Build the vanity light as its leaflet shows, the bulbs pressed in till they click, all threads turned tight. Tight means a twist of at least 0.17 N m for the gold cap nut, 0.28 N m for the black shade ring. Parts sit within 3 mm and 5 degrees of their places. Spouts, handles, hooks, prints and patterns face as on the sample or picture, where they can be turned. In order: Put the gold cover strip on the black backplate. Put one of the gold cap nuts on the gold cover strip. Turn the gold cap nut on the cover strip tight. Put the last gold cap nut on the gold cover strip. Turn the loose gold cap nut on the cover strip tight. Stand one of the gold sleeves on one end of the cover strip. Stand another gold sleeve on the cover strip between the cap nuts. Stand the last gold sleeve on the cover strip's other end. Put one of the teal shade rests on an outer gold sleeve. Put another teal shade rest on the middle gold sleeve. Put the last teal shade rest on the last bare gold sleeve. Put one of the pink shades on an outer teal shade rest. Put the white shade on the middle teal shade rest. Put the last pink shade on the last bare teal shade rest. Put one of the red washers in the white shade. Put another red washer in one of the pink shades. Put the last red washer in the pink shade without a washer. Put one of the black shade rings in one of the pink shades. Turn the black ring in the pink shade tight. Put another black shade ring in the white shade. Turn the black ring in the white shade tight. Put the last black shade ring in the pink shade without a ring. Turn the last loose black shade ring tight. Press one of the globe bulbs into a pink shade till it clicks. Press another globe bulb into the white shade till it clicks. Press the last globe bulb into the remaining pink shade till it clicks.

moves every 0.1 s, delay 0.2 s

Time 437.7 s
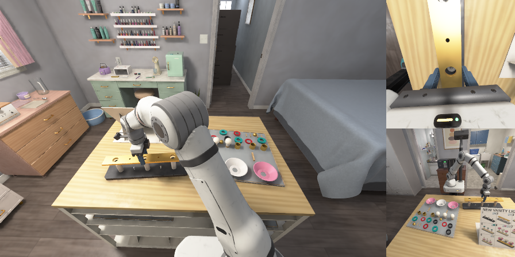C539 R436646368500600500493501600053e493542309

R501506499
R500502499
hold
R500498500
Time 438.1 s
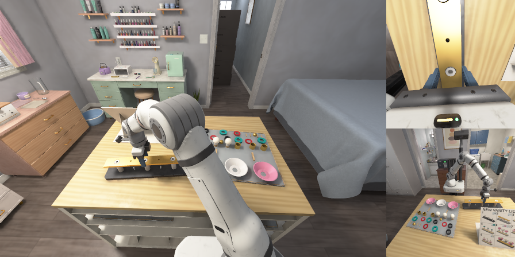C539 R436650368500600500493500600053e491544311

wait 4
R500497499
hold
hold
hold
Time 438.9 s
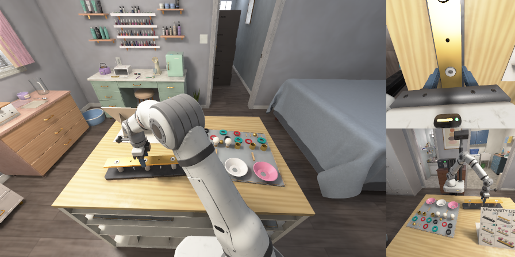C539 R436650368500600500493500600053e491544311

R501502500
R501505500
R501506500
R500505500
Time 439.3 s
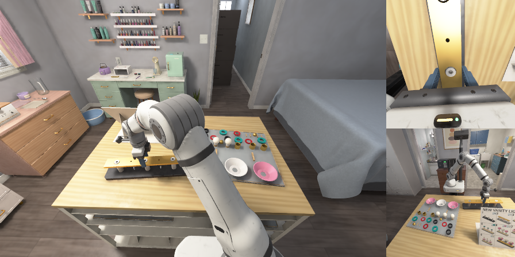C539 R436652368500600500493500600053e491545311

hold
hold
hold
R501510499
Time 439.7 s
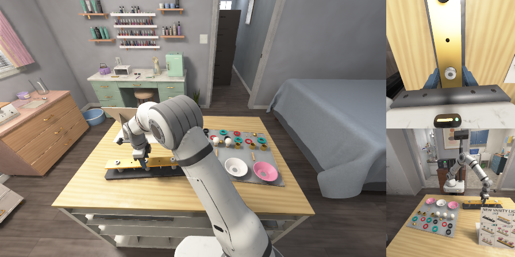C539 R436654368500600500493500600053e490545312

R501522499
R500527499
R500522500
R500515499
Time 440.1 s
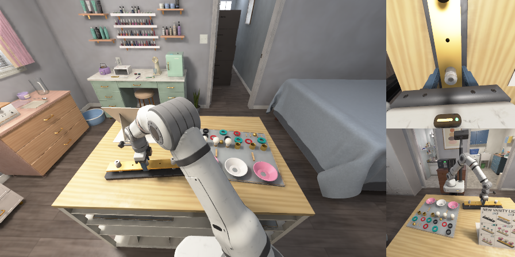C539 R436661368500600500493500600053e488548314

R500509500
R500503500
R501500500
hold
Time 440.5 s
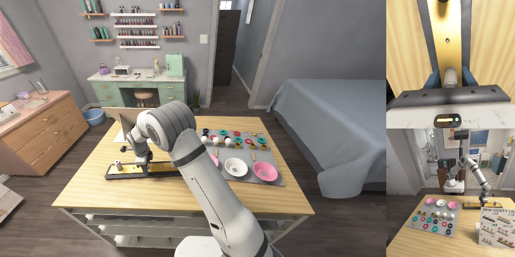C539 R436666368500600500493500600053e487551315

hold
R501501500500500500514
hold
hold
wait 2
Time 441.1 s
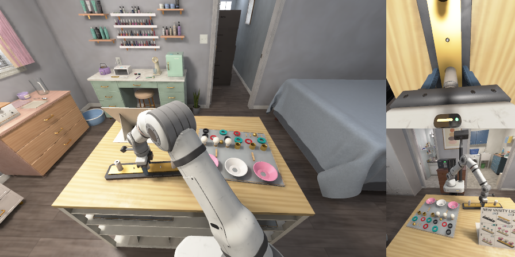C539 R436667368500600500493500600064e487551316

hold
R500494499
R500482500
R500470500
R500464500
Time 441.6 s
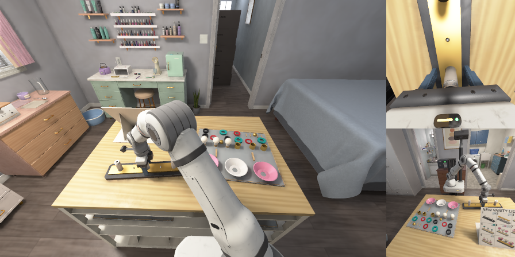C539 R436665368500600500493500600067e487550315

R499463500
R500467500
R507475503
R519484509
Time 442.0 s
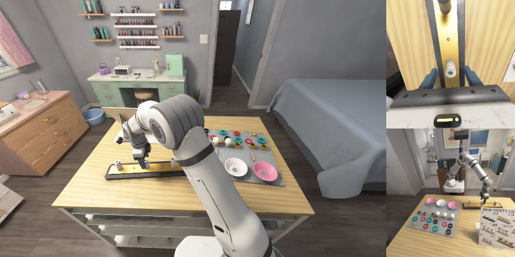C539 R436650368500600500493500600067e491545311

R532492516500502500472
R543496522500503500500
R549498524500504500500
R551499525500504500500
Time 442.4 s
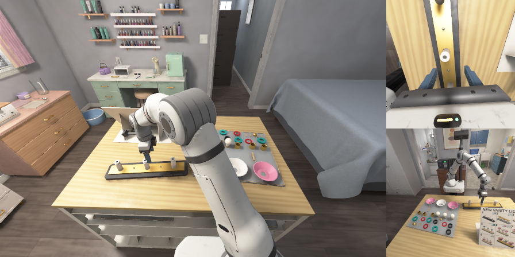C539 R446644373500600500495500600067e496541310

R551500525500503499500
R551500525500503499500
R551500525500503500500
R551499524500503500500
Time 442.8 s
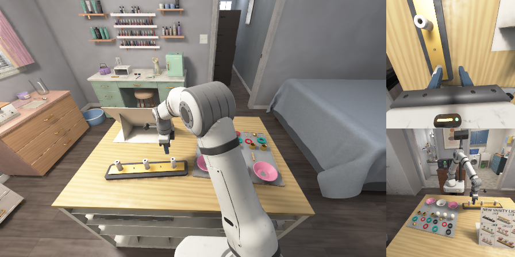C539 R470644385500600500500500600039e509538315

R550500525500503500500
R550500525500503499500
R551500525501503499500
R551500525501504500500
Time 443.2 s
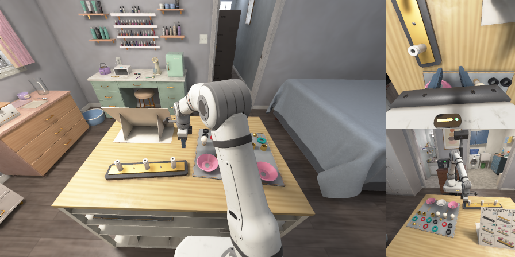C539 R488644394499600499504501600039e516539319

R550500525500504500500
R550500525500503500500
R550501525500503499500
R551502524500503499500
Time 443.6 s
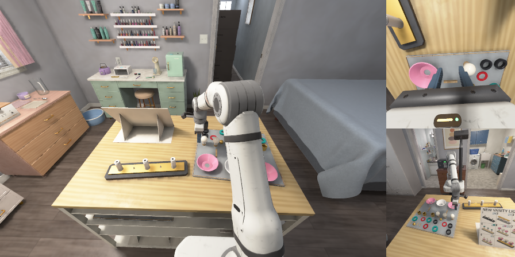C539 R510644405499600500510500600039e525541325

R550506525501503500500
R549511524501504500500
R545515522
R537518518500503499500
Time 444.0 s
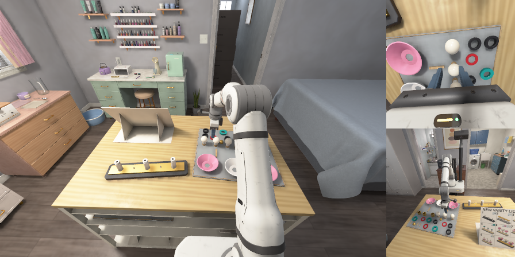C539 R531646416499600500514500599039e535546331

R526515513
R515510507
R506504503
hold
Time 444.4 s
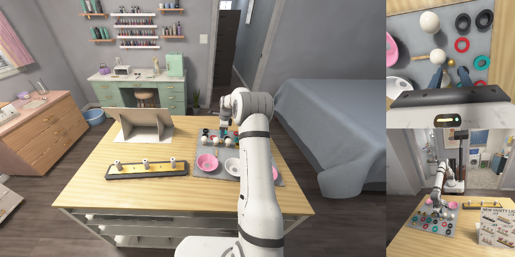C539 R545652423500600500518500598039e542554339

R501500500
hold
hold
R498512499
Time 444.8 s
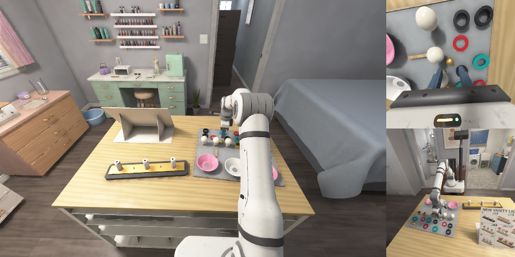C539 R547653423500600500517500598039e543555340

R498525499500501500500
R498533499
R499531499
R500522499
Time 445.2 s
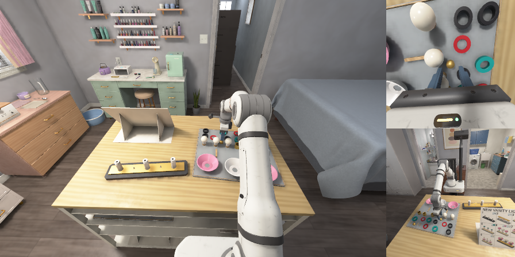C539 R546660423500600500518500598039e543557341

R500513500
R500505500
hold
hold
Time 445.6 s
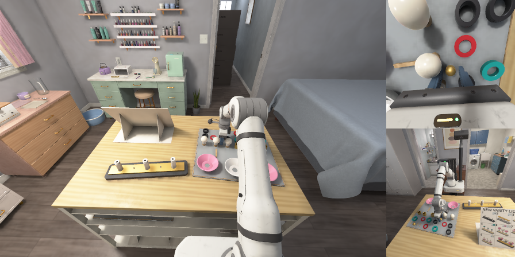C539 R546669423500600500518500598039e543561344

R500500500500500500478
hold
hold
hold
hold
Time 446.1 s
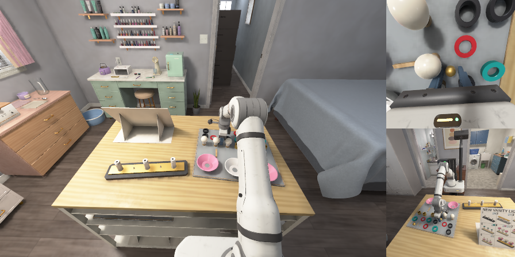C539 R546669423500600500518500598027e543562344

hold
R500499499500500501492
hold
R501499500500500500500
hold
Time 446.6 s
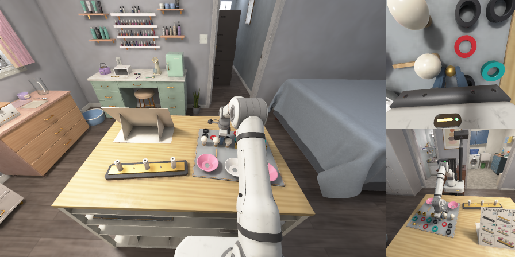C539 R546669423500600500518500598024e543561344

R500500500
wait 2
R500488500
R500475500500499500500
R499462499500493500500
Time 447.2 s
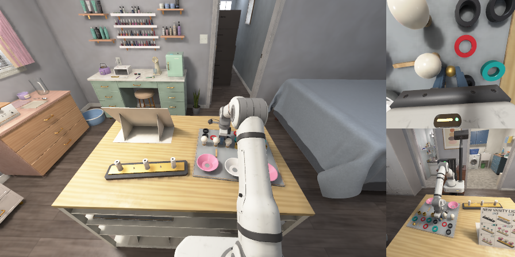C539 R546669423500600500518500598024e543561344

R496456498500485500500
R487454495500478500500
R476457489500473500500
R464469483500471500500
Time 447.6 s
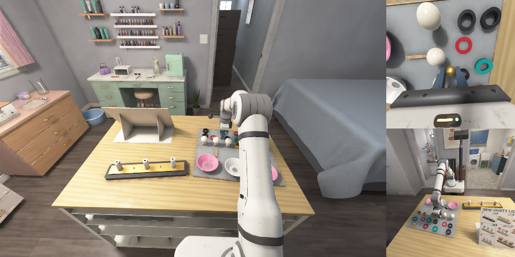C539 R545655423500600500508500600024e542555339

R455483480500472500500
R451493478499475500500
R450498478499477500500
R450499477500477501500
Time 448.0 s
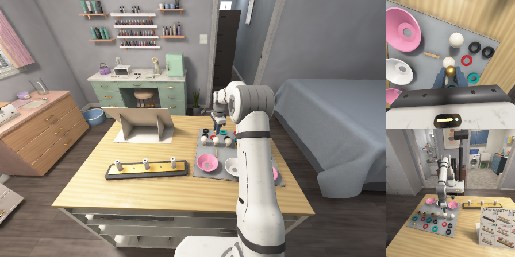C539 R531642416500600501468500595024e536546331

R450500477500477501500
R450499477500477500500
R450500477500478500500
R450500477500478501500
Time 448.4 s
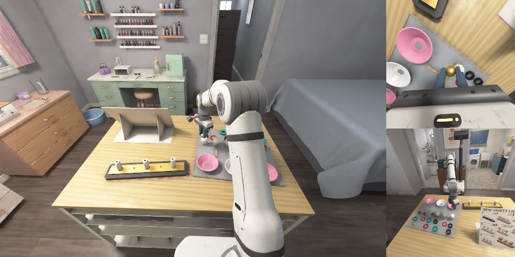C539 R510641406500600500438500578024e526541325

R451499478500477501500
R451499478499477500500
R450500477499477500500
R450500477500477500500
